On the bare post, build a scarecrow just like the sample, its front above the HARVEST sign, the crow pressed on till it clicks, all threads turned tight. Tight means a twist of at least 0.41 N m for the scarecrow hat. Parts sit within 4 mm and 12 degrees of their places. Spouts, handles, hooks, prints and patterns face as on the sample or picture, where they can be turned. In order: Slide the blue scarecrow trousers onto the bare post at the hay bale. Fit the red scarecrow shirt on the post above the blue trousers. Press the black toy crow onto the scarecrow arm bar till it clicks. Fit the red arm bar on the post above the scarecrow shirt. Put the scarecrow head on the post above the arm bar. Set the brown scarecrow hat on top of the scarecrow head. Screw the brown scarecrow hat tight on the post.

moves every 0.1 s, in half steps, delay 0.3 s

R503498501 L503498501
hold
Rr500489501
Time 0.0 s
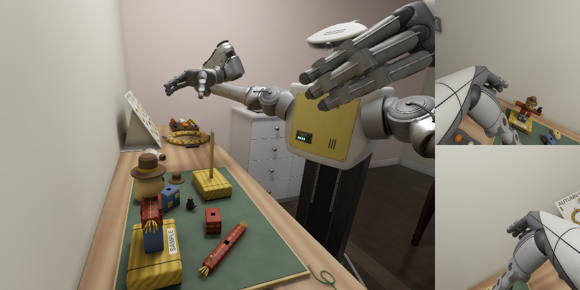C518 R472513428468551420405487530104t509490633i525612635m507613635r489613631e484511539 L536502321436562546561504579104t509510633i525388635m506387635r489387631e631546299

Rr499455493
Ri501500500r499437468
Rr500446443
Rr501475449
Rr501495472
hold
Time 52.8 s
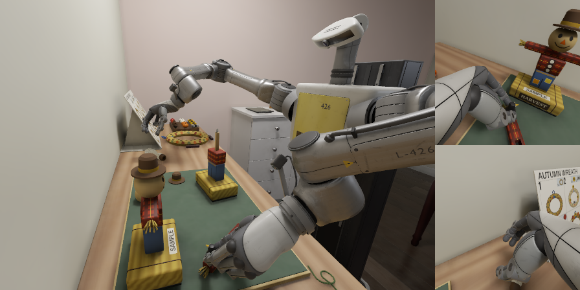C518 R434555454473586456415500552050t513518634i526584636m507583636r489543571e503494541 L502577325441571539555500583005t516464634i517434635m507451568r489454560e597491281

L503500501t502480493
L503494501t502480493
L503492501t502480493
L503490501t502480493
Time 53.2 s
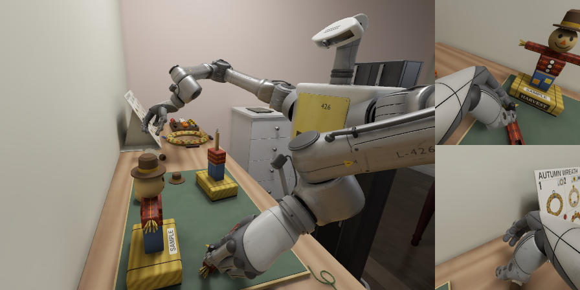C518 R434555454473586456415500552050t513518634i526584636m507583636r489543571e503494541 L501577325441571539555499583005t516464634i517435635m507451568r489454560e597491281

L503490501t502480493
L502492499t502480493e494490506
Lt502480493e493492504
L500496500t502480493
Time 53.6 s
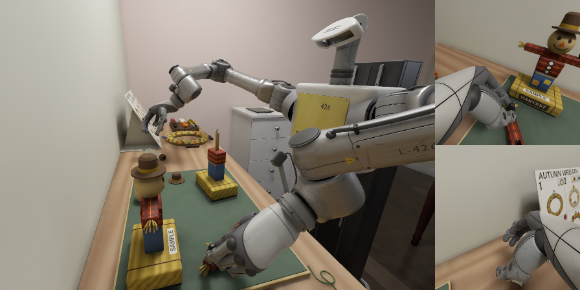C518 R434555454473586456415500552050t513518634i526584636m507583636r489543571e503494541 L502576325442571539555499583005t516464634i517435635m507452568r489454560e598490282

Lt502480493
Lt502480493
Lt502480493
L503502501t502480493
L503506501t502480493
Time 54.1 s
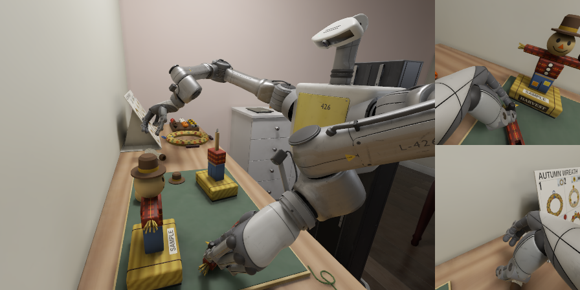C518 R434555454473586456415500552050t513518634i526584636m507583636r489543571e503494541 L501575325442571539555499583005t516464634i517435635m507452568r489454560e598489282

L503506501t502480493
L503506501t501485495i502515495
Lt501495499i501505499
Lt500501500i500499500
L502498499
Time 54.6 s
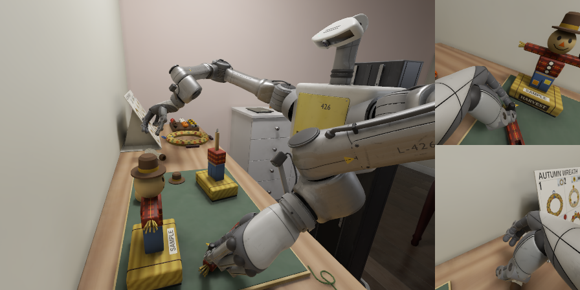C518 R434555454473586456415500552050t513518634i526584636m507583636r489543571e503494541 L502577325442571539555499583005t516464634i517435635m507452568r489454560e597490282

Li500499500
Lt500500499
Lt500502500i500497500
Lt499507500i499493500m500501503r500501503
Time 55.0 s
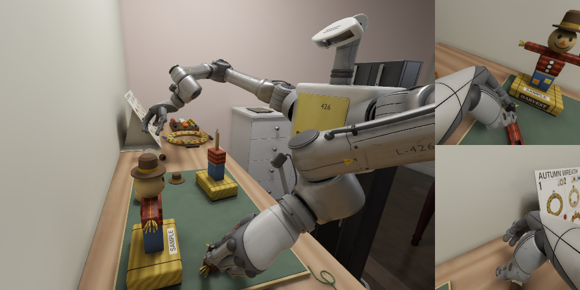C518 R434555454473586456415500552050t513518634i526584636m507583636r489543571e503494541 L502577325442571539555499583008t516466634i517433636m507451568r489454560e597490282

Lm500500505r500501506
Lm500501508r500501506
Lt500501500i500499500r500501506
Lm499499504r500501505
Lm499500502r500501504
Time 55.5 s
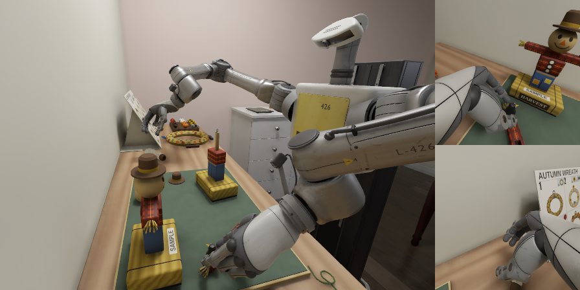C518 R434555454473586456415500552050t513518634i526584636m507583636r489543571e503494541 L502577325442571539555499583017t515472634i516426636m507452571r489455565e597490282

Lm500500502
Lm500500502
L502492499m500500502
L504486499m500500502
L508474500499496498500
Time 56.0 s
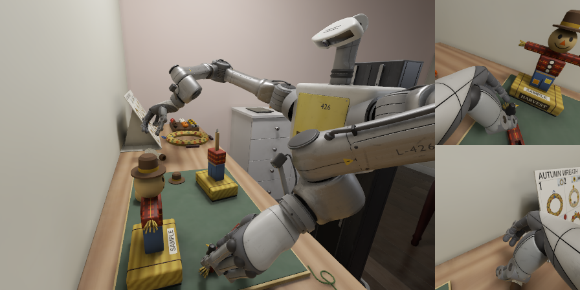C518 R434555454473586456415500552050t513518634i526584636m507583636r489543571e503494541 L502577325442571539555499583017t515472634i516425636m507453577r489456571e597490282

L513466500499494498500
L515466502497490497500m500500501
L514470504496488495500
L508478506496488495500
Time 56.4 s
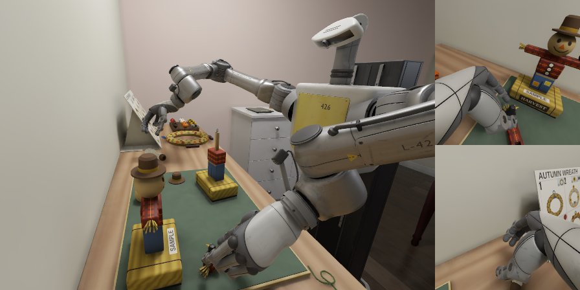C518 R434555454473586456415500552050t513518634i526584636m507583636r489543571e503494541 L503573324442572538554499584017t515472634i516425636m507453579r489456571e600488282

L506486505499492496500
L503494503499496498500
hold
hold
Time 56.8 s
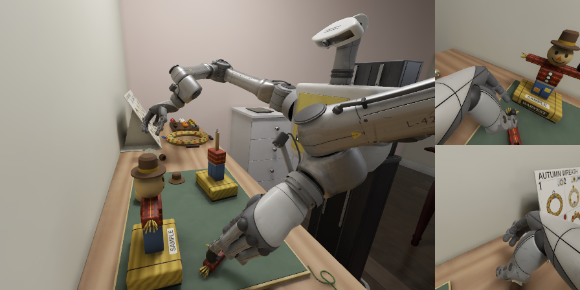C518 R434555454473586456415500552050t513518634i526584636m507583636r489543571e503494541 L505568325441574532546499589017t515472634i516425636m507453580r489456571e600485283

hold
Lt500501500i500499500m500500501
Lt498509502i501489502m499499511
Lt496522502i503477502m498487535
Lt495531500i506469500m498457551
Lt496529497i506476498m499444542
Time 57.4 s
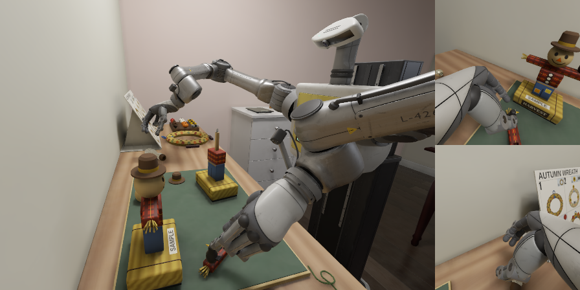C518 R434555454473586456415500552050t513518634i526584636m507583636r489543571e503494541 L505568325441575531546499589018t515473634i516425636m507453581r489456571e600485283

Li506485497m502450520
Li504494498m502471503
hold
L502498499
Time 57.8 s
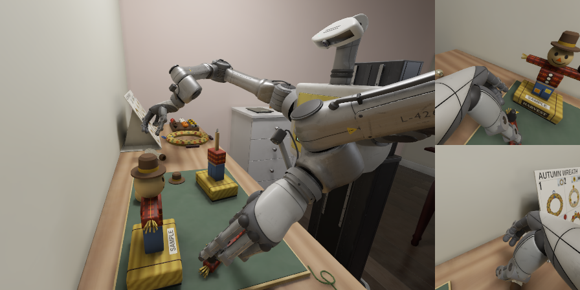C518 R434555454473586456415500552050t513518634i526584636m507583636r489543571e503494541 L505568325441575531546499589081t510502635i522394637m505417632r489456571e600485283

L503498501500498500500t500497501i500502501m500501500
L505498503499494498500m500502500
L507498508496488495500t501495501i500505501m500503500
L508496512496480493500t500498500i500501500m500501500
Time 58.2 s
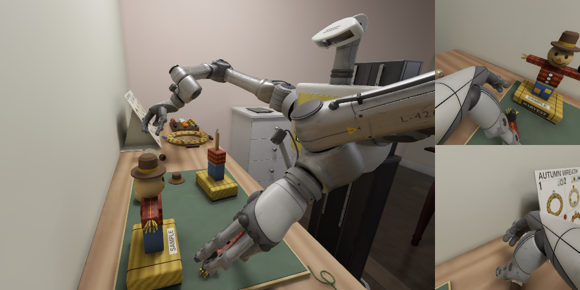C518 R434555454473586456415500552050t513518634i526584636m507583636r489543571e503494541 L505568325441575531545499589104t509510633i526388635m507388635r489456571e600485283

L507496515497474490500t500493501i500503500m500503500r500500499e434478525
L507496517496474489500t500499500i500500499r500500501
L509496516496474487500t501497500i500504500m500505500
L509496516496472487500i500504500m500505500r500500501
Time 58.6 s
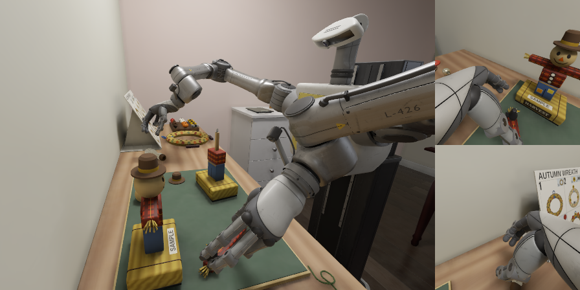C518 R434555454473586456415500552050t513518634i526584636m507583636r489543571e503494541 L506567326441577523535499594098t509505634i525392636m507391635r489456571e591482286

L507498517496472487500t500498499i500505500m500505500
L505498517498472488500t500497500i500504500m500505500
L506498519498470488500t501497500i500504500m500505500
L506498519498468486500t501495500i500504500m500505500
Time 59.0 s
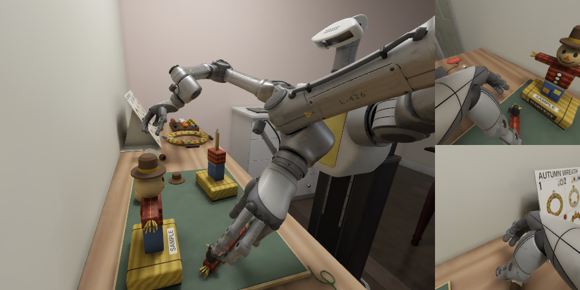C518 R434555454473586456415500552050t513518634i526584636m507583636r489543571e503494541 L507567329444582511518499598090t510502634i525395636m507395635r489456572e581479291

L505498522500468485500t501493500i500504500m500505500
L505500522502468485500t501496500i500504500m500505500
L503502522504468484500t501496500i500504500m500505500e449500537
L503502522504468484500t501496500i500504500m500505500
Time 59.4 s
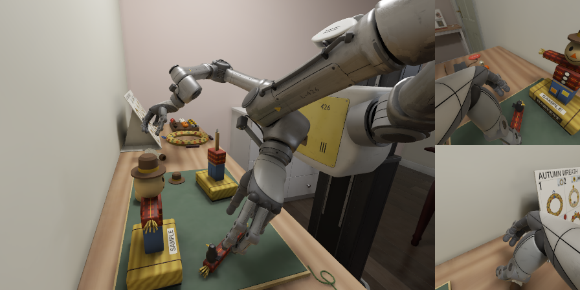C518 R434555454473586456415500552050t513518634i526584636m507583636r489543571e503494541 L509567332453588497493500600079t511497634i525402636m506402635r489456572e564477300

L504502520504468486500i500504500m500505500
L503502518504468486500t501496500i500504500m500505500
L505502515506468486500t501496500i500504500m500505500
L504502513507468487500t501496500i500504500m500505500
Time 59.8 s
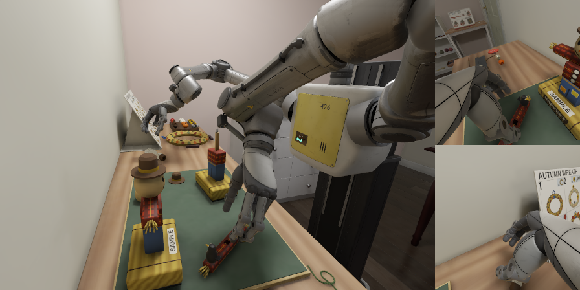C518 R434555454473586456415500552050t513518634i526584636m507583636r489543571e503494541 L510568337465593489470500595068t512492634i525407636m506408635r489456572e554478307

L505502511507468489500t501496500i500504500m500505500
L505502509509468489500t501496500i500505500m500504500
L505502509509468489500t501493500i500505500m500505500
L506504506509470489500t501496500i500505500m500504500
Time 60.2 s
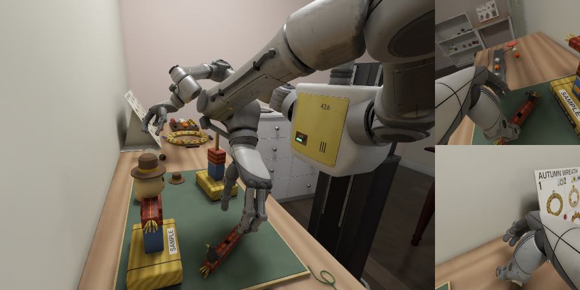C518 R434555454473586456415500552050t513518634i526584636m507583636r489543571e503494541 L510568340476596486450500587059t512488634i525411636m506414635r489456572e550480310

L506504506510470491500t501494500i501505500m500505500
L506502505510470491500i501505500m500505500
L507502502508474493500i500505500
L506502500507484496500t501497500i500505500
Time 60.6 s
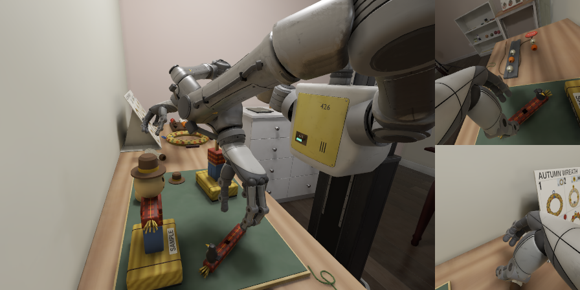C518 R434555454473586456415500552050t513518634i526584636m507583636r489543571e503494541 L512569342488599488429500570046t513481634i525417636m506420635r489456572e547485310

L504500501506490498500t501496500
L503498501502496499500t500499500i500501500
Lt500495499i499503499m500503499r500500499
L502500499t500500501i500501500m501500500
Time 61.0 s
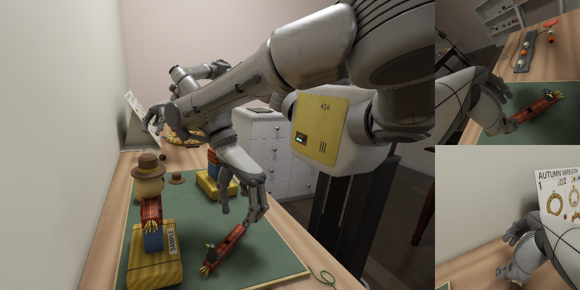C518 R434555454473586456415500552050t513518634i526584636m507583636r489543571e503494541 L513570343495600492418500558037t514477634i526424636m506425635r489456572e547487308

Lt500498500i500502500m500501500
Li500499500m500499500
L504498499t500499500i500499500m500499500
L505500496r500500501
